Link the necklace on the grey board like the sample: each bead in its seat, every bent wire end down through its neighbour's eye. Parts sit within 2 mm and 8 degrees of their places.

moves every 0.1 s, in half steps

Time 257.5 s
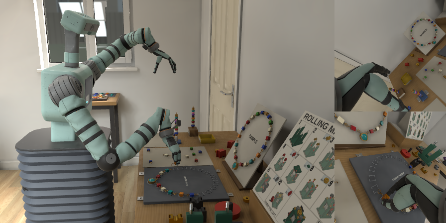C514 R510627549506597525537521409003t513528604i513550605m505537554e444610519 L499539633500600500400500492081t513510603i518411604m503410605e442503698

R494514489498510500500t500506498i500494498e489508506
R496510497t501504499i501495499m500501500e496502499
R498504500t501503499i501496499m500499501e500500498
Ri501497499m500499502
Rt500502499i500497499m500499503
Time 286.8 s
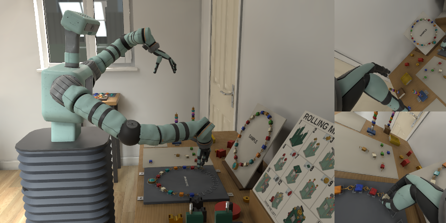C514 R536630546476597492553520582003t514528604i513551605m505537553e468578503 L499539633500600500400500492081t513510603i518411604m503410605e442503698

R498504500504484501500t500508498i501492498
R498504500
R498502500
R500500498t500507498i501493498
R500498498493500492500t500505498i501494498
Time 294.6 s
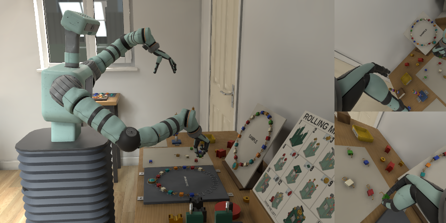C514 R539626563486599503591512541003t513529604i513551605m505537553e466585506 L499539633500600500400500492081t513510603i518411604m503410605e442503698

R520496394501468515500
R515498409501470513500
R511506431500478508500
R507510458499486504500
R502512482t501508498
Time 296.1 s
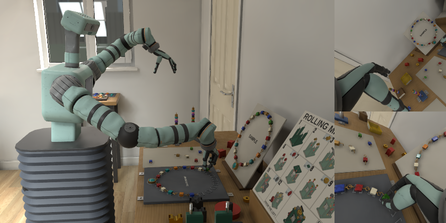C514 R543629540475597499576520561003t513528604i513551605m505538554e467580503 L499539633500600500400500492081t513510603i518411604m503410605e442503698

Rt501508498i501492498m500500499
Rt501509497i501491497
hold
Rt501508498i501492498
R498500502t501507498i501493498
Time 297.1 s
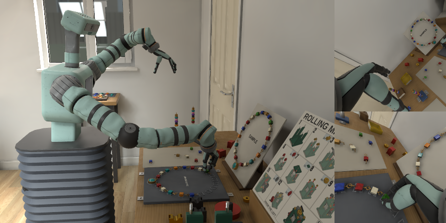C514 R543631540475597500576520562003t513528604i513551605m506537553e467580504 L499539633500600500400500492081t513510603i518411604m503410605e442503698

R498498502486500489500t500503499i500497499
R493498505477498481500t500502499i500498499m500500503
R497498505485498485500i500499499m500499503
R499498504500500490500t500501500m500499503
R496500501514500482500t500504499i500496499
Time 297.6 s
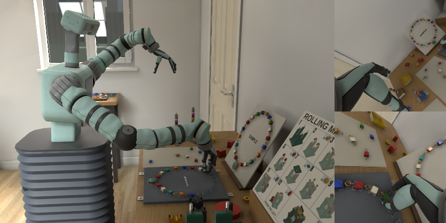C514 R543632540486599490578517561004t513527604i513551605m506536557e465582501 L499539633500600500400500492081t513510603i518411604m503410605e442503698

R493500496522500472500t501509498i501493498
R493498496517500479500t500512496i501491497m500501498
Ri501493498m500500497
Rt500509497i501493498
Rt501507498i501494498m500500498
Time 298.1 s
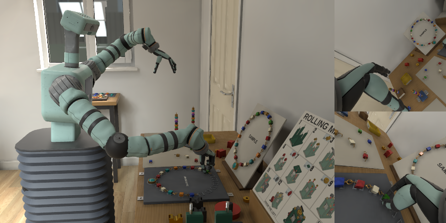C514 R543632540500600500579500562003t513528604i513550605m506537555e458587496 L499539633500600500400500492081t513510603i518411604m503410605e442503698

Rt501505499i501495499
Rt500502500i500499500m500501500
Rt500501500i500501500m500500501
Rt500500499i500502500
Rt500499500i500502500
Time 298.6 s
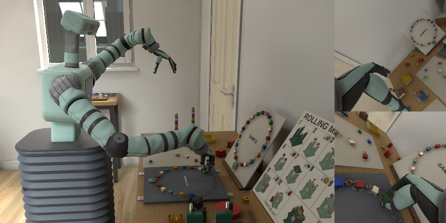C514 R543632540500600500579500562005t513526605i513551605m506537555e458587496 L499539633500600500400500492081t513510603i518411604m503410605e442503698

Rt500498500i500503500
Rt500497500
hold
Ri500501500m500500502
Rt500499500i499502500m500501503
Rt500499500m500500503
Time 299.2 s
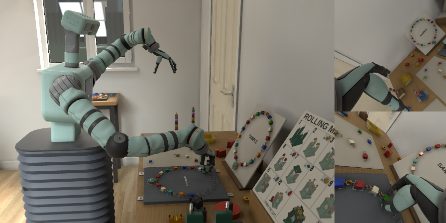C514 R543632540500600500579500562010t513523604i513555605m506537557e458587496 L499539633500600500400500492081t513510603i518411604m503410605e442503698

Rm500501503
Ri500501500m500500502
hold
Rm499500502
R498494500t500498500i500501500
R498482500
R495470503m500500501
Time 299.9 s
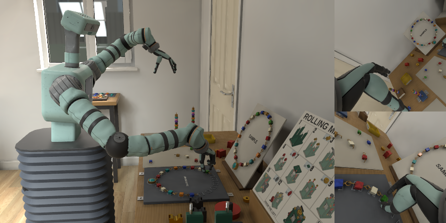C514 R543630540500600500579500562014t512521604i513558605m505537561e459586495 L499539633500600500400500492081t513510603i518411604m503410605e442503698

R491468523500512500500
R486474546500528500500
R478486575500546500500m500500501
R471496598498560500500
R471500608500566500500e512542586
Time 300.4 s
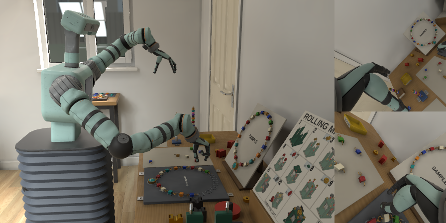C514 R538626559500600499596500527014t512521604i513558605m505537562e460589501 L499539633500600500400500492081t513510603i518411604m503410605e442503698

R472506604500564500500
R477516581500550498500
R485522554500534498500
R490516527500518500500
hold
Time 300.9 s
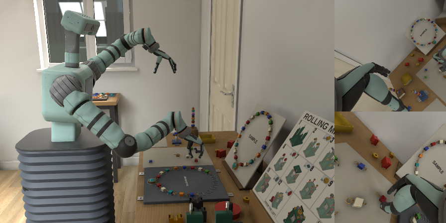C514 R534631575500600499600500493014t512521604i513558605m505537562e461597521 L499539633500600500400500492081t513510603i518411604m503410605e442503698

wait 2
R498498500
hold
R498498500
hold
R498498498
hold
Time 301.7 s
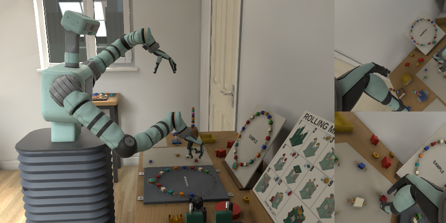C514 R534631575500600500600500493014t512521604i513558605m505537562e461597521 L499539633500600500400500492081t513510603i518411604m503410605e442504698

hold
hold
R500506500
R500514498
R500512498
R500506500
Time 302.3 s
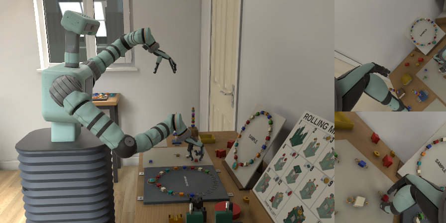C514 R534634574500600500600500493014t512521604i513558605m505537562e460597521 L499539633500600500400500492081t513510603i518411604m503410605e442504698

R498502500
hold
hold
R498496500
hold
hold
R498496500
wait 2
Rt500505500i500496500
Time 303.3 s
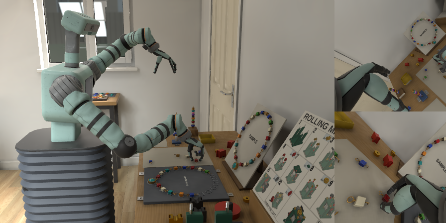C514 R534634575500600500600500493014t512521604i513558605m505537562e460597521 L499539633500600500400500492081t513510603i518411604m503410605e442504698

hold
Ri500496500
hold
Rt501507498i501492498m500500499
Rt500501500i500499500m500499500
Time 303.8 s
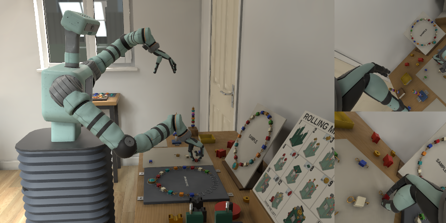C514 R534634575500600500600500493004t513527604i513551605m505537562e460597521 L499539633500600500400500492081t513510603i518411604m503410605e442504698

Rt501505499i501495499
Rt501513496i502487496m500500498
Rt502520492i503480492m500500497
Rt502518493i503483493
R498486500t502516494i503485494m500500497
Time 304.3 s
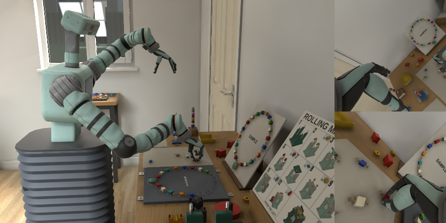C514 R534634575500600500600500493002t513529604i514550605m505536559e460597521 L499539633500600500400500492081t513510603i518411604m503410605e442504698

R498470500t501514495i502486495
R497460487502504500500t501512496i501488495m500500497
R496458469502512502500t501510497i500490496
R497466444503522505500t501509498i501491497m500500497e497496477
R497482418505532505500t501508498i501492498
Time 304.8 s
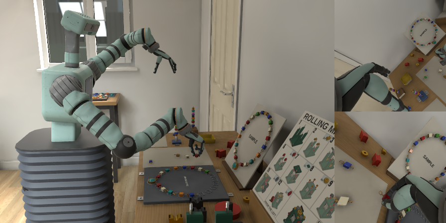C514 R534625566498600502598502481003t513528604i513550605m505537555e460597518 L499539633500600500400500492081t513510603i518411604m503410605e442503698

R495494399507538506500t501508498i501493498m500500498
R495498389507542506500t501507498i501493498m500501498
R496498385509546506500t501505498i501495498
R494498382509546504500t501503499i501497499m500501500e478502459
R494500382507546504500i500497499m500500502e480500459
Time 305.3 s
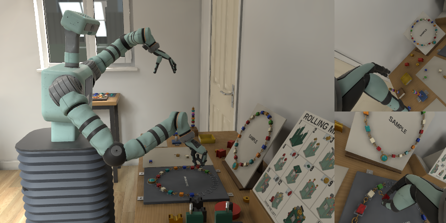C514 R533625535496599513582510444004t513528604i513551605m505538553e453599507 L499539633500600500400500492081t513510603i518411604m503410605e442503698

R495498380507546504500t501505499i501495499e481498463
R494498382510546502500t501508498i501492498m500500501
R492498382510546500500m500500499
R493498390508542500500
R493500407506536499500t501506498i501494498
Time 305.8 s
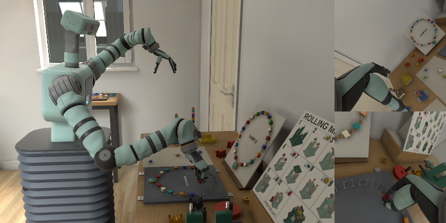C514 R532625504502597523552518417003t513528604i513551605m505537554e448599498 L499539633500600500400500492081t513510603i518411604m503410605e442503698

R494506431504528501500t500505499
R497510458502518500500t500504499i500496499m500500501
R498510481m500500502
R499510496t500504499
R498508500t500503499i500497499m500500502
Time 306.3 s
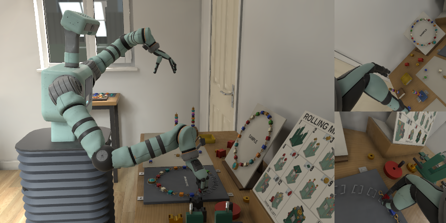C514 R532629495505597524542520412004t513528604i513551605m505537555e447598495 L499539633500600500400500492081t513510603i518411604m503410605e442503698

Rm500499502
Rt500502499i500498499m500499502
Rm500500502
Rt501504499i501495499
Rt501508498i501492498m500500499
Rt501511497i502489496m500500498
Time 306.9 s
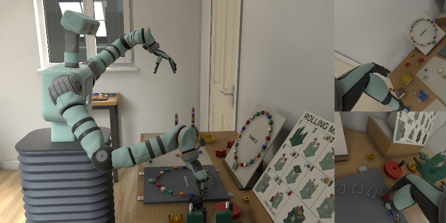C514 R532629495505597524543520412003t513528604i513551605m506537557e446598495 L499539633500600500400500492081t513510603i518411604m503410605e442503698

R497496504t501510498i502490497
Rt500508498i501492497m500500498
Rt501507498i501494498m500500498
Rt500505498i500495498
Rt500504499i500496499
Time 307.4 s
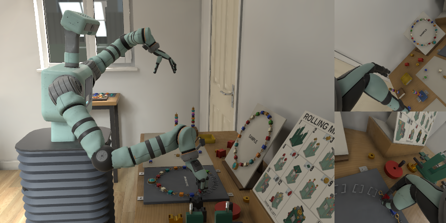C514 R532629496505597524543520412003t513528604i513551605m506537554e446598495 L499539633500600500400500492081t513510603i518411604m503410605e442503698

Rt500503499i500497499m500500501
R500498500t501505499i501495499
R500502500500500498500
R498504502
R498504502t500504499i500496499
R496502499t500503499i500497499m500500501
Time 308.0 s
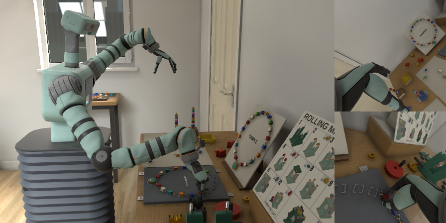C514 R532631496505597524543520412003t513528604i513551605m506537555e446599495 L499539633500600500400500492081t513510603i518411604m503410605e442503698

R494500499500500502500t500502499m500500502
R498498502493500515500t500501500i500498500m500500503
R502498502488498526500e543476519
R504498501490498518500t500504499i500496499
R502498498489500504500t500503499i500497499
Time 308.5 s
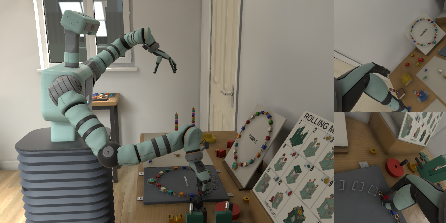C514 R532632495493598518541520411004t513527605i513551606m506537558e451596498 L499539633500600500400500492081t513510603i518411604m503410605e442503698

R498498502477500491500i500498499
R494498507468500485500t500502500i500499500m500500501
R494498507478500489500
hold
R500498500498500498500i500499499m500500501
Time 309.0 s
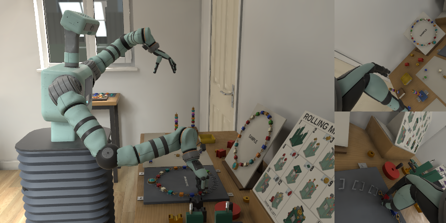C514 R532632496500600501542501409004t513527605i513551606m506537559e449598498 L499539633500600500400500492081t513510603i518411604m503410605e442503698

Rt500501499
hold
hold
Rt500501500
Rt500500501i500501500
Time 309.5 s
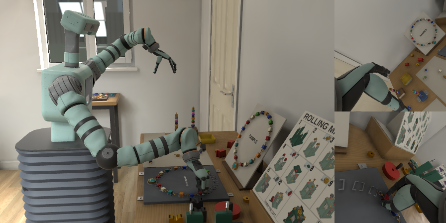C514 R532632496501600500542500409005t512526604i513551605m506537560e449598498 L499539633500600500400500492081t513510603i518411604m503410605e442503698

Rt500499500
Rt500498500i500503500
Rt500497500i500503500
Rt500496500i499504500
Rm500500501
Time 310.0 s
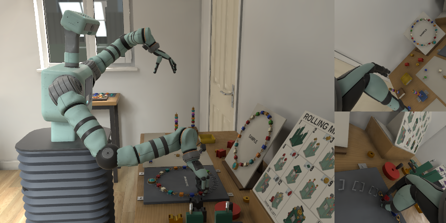C514 R532632496501600500542500409010t512523605i513554605m506537560e449598498 L499539633500600500400500492081t513510603i518411604m503410605e442503698

hold
Rt501500500i500502501m500500502
hold
Ri500501500
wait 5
R496498499
hold
hold
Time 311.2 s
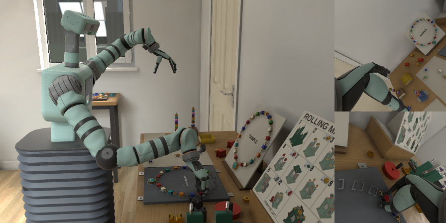C514 R532632495501600500542500409013t513522605i513557605m506537562e449598498 L499539633500600500400500492081t513510603i518411604m503410605e442503698

hold
R498482500t500499500i500501500
R495468503500498502500
R486468519500490500500
R473474539500482500500
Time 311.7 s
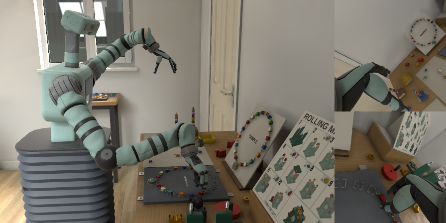C514 R530627498500600500546500411014t513521605i513558605m506537562e448598498 L499539633500600500400500492081t513510603i518411604m503410605e442503698

R456484564500472500500e472522498
R443492584500462500500e460526496
R434496599500454500500e457528499
R428498608500450502500e459526502
R428500609500448502500e465522503
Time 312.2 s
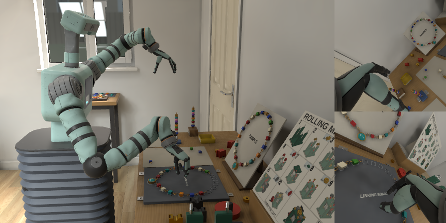C514 R513626523501600499577499437014t513521605i513558605m506537562e438606498 L499539633500600500400500492081t513510603i518411604m503410605e442503698

R428498609502448502500e472518504
R428498609502448502500e478516508
R428498609502448500500e485512511
R428498609502448500500e493510513
R428500608502450502500e500508518
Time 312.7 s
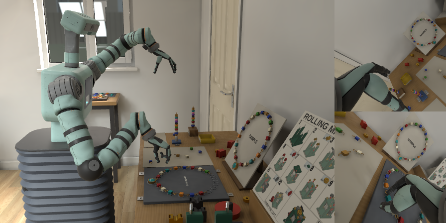C514 R494626553501600500598499481014t513521605i513558605m506537562e432610500 L499539633500600500400500492081t513510603i518411604m503410605e442504698

R431504602502452502500e504506519
R437510593502456502500e508504518
R452520572502466500500
R468524546502478500500
R483516523500488502500
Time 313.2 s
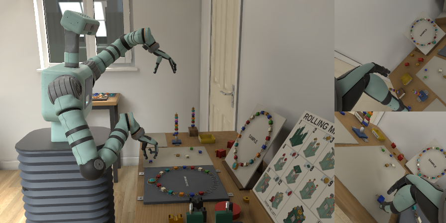C514 R482630573500600500599500512014t513521605i513558605m506537562e433611504 L499539633500600500400500492081t513510603i518411604m503410605e442504698

hold
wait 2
R498498500
R498500500
R500506500
R502514498
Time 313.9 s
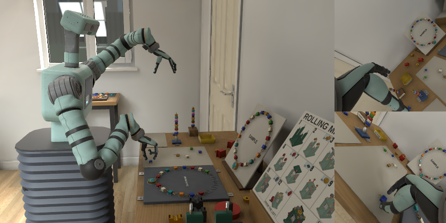C514 R482632573500600500599500513014t513521605i513558605m506537562e433611504 L499539633500600500400500492081t513510603i518411604m503410605e442504698

R500512498
R498508500
hold
hold
hold
Rt500506500i500495500
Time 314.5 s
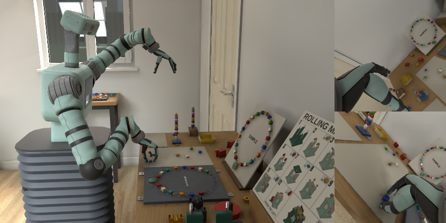C514 R482634573500600500599500513014t513521605i513558605m506537562e432611503 L499539633500600500400500492081t513510603i518411604m503410605e442504698

hold
Rt500506500i500495500
Rt500504499
Rt501510497i502490497m500500498
Rt500502499i500498499m499500500
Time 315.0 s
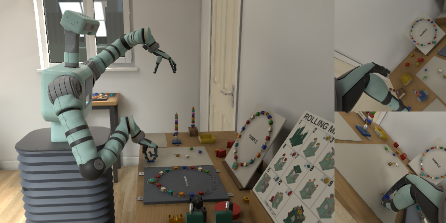C514 R482634573500600500599500513003t513529604i513551605m506537561e432611503 L499539633500600500400500492081t513510603i518411604m503410605e442504698

Rt500505499i501495499m499500500
Rt500509498i501492498m500500497
R498488500t501512496i502489496m500500497
R498472500t501510497i501491497
R510462492502500500500t501506498i501494498m500500497e516492501
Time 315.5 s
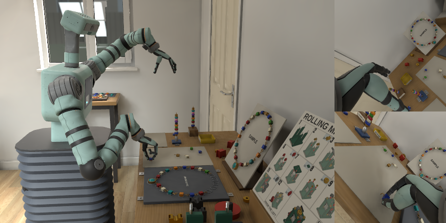C514 R482630573499600500599501513002t513529604i513551605m505537559e433611504 L499539633500600500400500492081t513510603i518411604m503410605e442504698

R528458481502498502500t501505499i501495499
R554466466503494505500t501504499i501496499
R580484449505492507500t500504499m500500498
R597494439504490509500t500503499i500497499
R609496431506490509500t500502499m500501500
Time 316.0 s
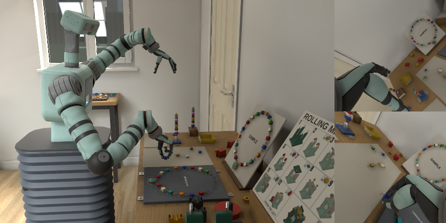C514 R502626561492600503598507520003t513528604i513552605m505537555e442602496 L499539633500600500400500492081t513510603i518411604m503410605e442504698

R613496428506488509500i500498499m500500502
R615496428504488509500
R615496428504488509500t500506499i500495499
R615498428504488511500t501509498i501491498m500500499
R606500434504490509500t501511497i502489497m500500498
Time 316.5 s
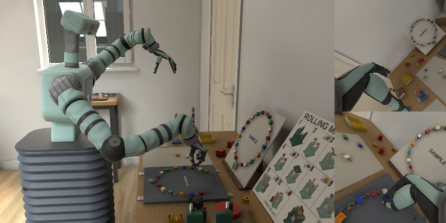C514 R534625541481598507594516531002t513529604i513551605m505537557e455589494 L499539633500600500400500492081t513510603i518411604m503410605e442503698

R592500442503492507500t501508497i502491497
R566504457501494506500t501506498i501494498m500500498
R538510475499496504500t500504499i500496499
R515514489t501503499i500497499
R503514496i500497499m500500501
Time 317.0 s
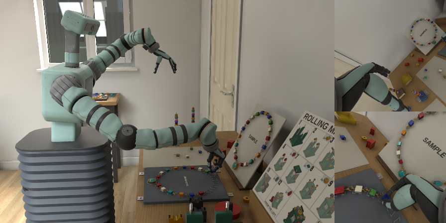C514 R547628532476597508591520535003t513528604i513552605m505537554e466581502 L499539633500600500400500492081t513510603i518411604m503410605e442503698

R498510502t500502499i500498499m500500502
Rm500500503
Rt500505499i501495499m500500502
Rt500508498i501492498m500500499
Rt501511497i502489497
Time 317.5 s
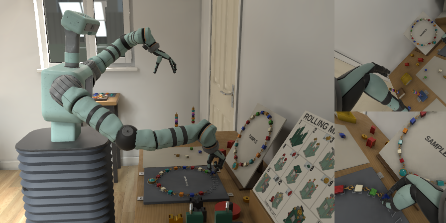C514 R547629532476597507591520535003t513529604i513551605m506537556e466582502 L499539633500600500400500492081t513510603i518411604m503410605e442503698

R498498500500494498500t501509497i501491497m500500498
R498500500502486498500t501507498i501492498m500500498
R496502501504486499500t501506498i501494498m500501498
R496504501t501505499i501495499
R498504500t500503499i500496499m500500501
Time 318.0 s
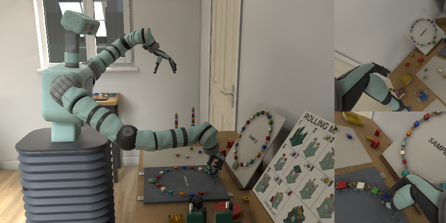C514 R547631532477597507588518543003t513529604i513551605m506538553e466582503 L499539633500600500400500492081t513510603i518411604m503410605e442503698

R499502496i500497499m500499502
R498498498491498496500t500502499i500497499m500499503
R495498503477498491500t500502500i500498500m500500503
R497498505475498491500i500497499
R501498504488498491500t500504499i501496499
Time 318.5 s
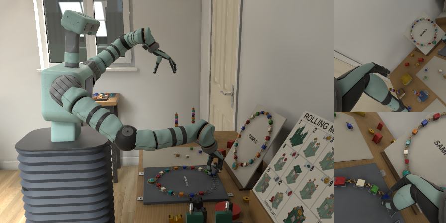C514 R548631532482598494589519542004t513528605i513551605m506537557e465583503 L499539633500600500400500492081t513510603i518411604m503410605e442503698

R500498502503500484500
R492500498512500470500t500503499i500499499
R490500498512500470500m500500501
hold
R496498501501500496500t500507498i501496499
